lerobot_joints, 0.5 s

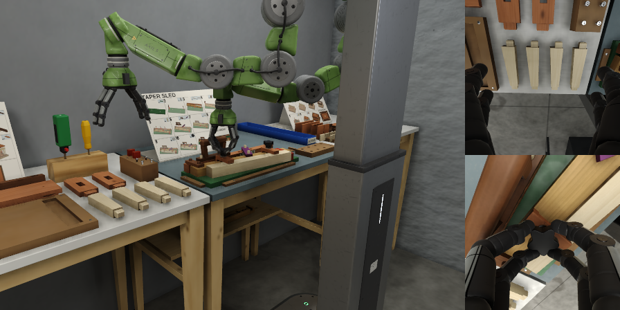R joints -54 0 51 53 133 130 -28, 351 175 98, 0 0 -100, -81 -58 0, 18, tips 19 -16 147, 18 18 146, -18 12 145, -18 -11 145. L joints 45 2 73 43 74 -164 119, 409 529 244, 0 0 -100, 0 -100 0, 126, tips 18 74 147, 18 -74 147, -18 -74 147, -18 74 147. Torso joints 836. Base. Camera -595 1023 436, 70 -66 -27, -69 -73 1
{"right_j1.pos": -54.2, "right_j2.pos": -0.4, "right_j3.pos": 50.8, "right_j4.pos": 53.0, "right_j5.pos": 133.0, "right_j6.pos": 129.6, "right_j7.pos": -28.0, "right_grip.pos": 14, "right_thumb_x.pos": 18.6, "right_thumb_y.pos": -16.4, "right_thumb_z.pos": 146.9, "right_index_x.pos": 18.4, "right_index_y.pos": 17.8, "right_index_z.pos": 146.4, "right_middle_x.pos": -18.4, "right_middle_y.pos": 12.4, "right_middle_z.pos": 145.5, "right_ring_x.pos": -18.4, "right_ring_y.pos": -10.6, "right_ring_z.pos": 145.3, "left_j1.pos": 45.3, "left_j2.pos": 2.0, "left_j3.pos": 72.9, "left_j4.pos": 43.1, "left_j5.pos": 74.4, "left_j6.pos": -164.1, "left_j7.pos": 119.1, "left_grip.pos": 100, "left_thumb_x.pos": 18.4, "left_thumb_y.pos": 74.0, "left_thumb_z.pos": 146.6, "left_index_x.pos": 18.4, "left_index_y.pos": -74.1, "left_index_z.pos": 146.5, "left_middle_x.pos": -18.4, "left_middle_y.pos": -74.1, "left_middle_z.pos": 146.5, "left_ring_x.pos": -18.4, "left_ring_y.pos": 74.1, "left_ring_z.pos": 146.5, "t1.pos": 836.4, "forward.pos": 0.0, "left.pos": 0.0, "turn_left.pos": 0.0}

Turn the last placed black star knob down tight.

{"right_j1.pos": -54.2, "right_j2.pos": 3.5, "right_j3.pos": 41.5, "right_j4.pos": 60.9, "right_j5.pos": 129.9, "right_j6.pos": 134.7, "right_j7.pos": 29.5, "right_grip.pos": 3, "right_thumb_x.pos": 17.9, "right_thumb_y.pos": -0.4, "right_thumb_z.pos": 140.7, "right_index_x.pos": 18.4, "right_index_y.pos": -3.6, "right_index_z.pos": 137.5, "right_middle_x.pos": -18.4, "right_middle_y.pos": -2.3, "right_middle_z.pos": 138.6, "right_ring_x.pos": -18.4, "right_ring_y.pos": 3.2, "right_ring_z.pos": 139.3, "left_j1.pos": 45.4, "left_j2.pos": 2.0, "left_j3.pos": 72.9, "left_j4.pos": 43.1, "left_j5.pos": 74.4, "left_j6.pos": -164.0, "left_j7.pos": 119.0, "left_grip.pos": 100, "left_thumb_x.pos": 18.4, "left_thumb_y.pos": 74.0, "left_thumb_z.pos": 146.6, "left_index_x.pos": 18.4, "left_index_y.pos": -74.1, "left_index_z.pos": 146.5, "left_middle_x.pos": -18.4, "left_middle_y.pos": -74.1, "left_middle_z.pos": 146.5, "left_ring_x.pos": -18.4, "left_ring_y.pos": 74.1, "left_ring_z.pos": 146.5, "t1.pos": 836.4, "forward.pos": 0.0, "left.pos": 0.1, "turn_left.pos": 0.0}
